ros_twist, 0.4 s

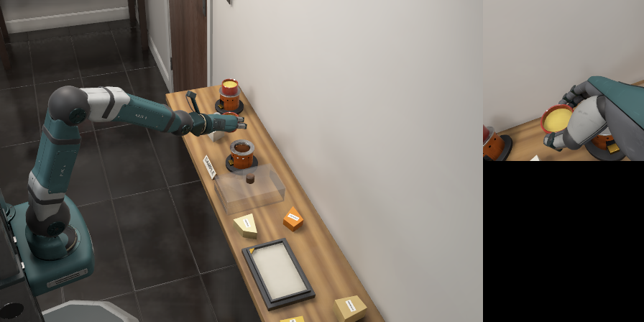R 684 127 134, 54 64 -54, 77 -64 -1, 53, tips 15 11 125, 21 79 125, 4 80 125. Camera 5 -1106 1212, 38 64 -67, 88 -48 4

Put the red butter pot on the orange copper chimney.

twist: {linear: {x: 0.001, y: -0.167, z: -0.002}, angular: {x: 0.01, y: 0.00, z: -0.26}}
gripper: {position: 0.039}
thumb: {thumb_x: 0.000, thumb_y: 0.000, thumb_z: 0.000}
index: {index_x: 0.000, index_y: 0.000, index_z: 0.000}
middle: {middle_x: 0.000, middle_y: 0.000, middle_z: 0.000}
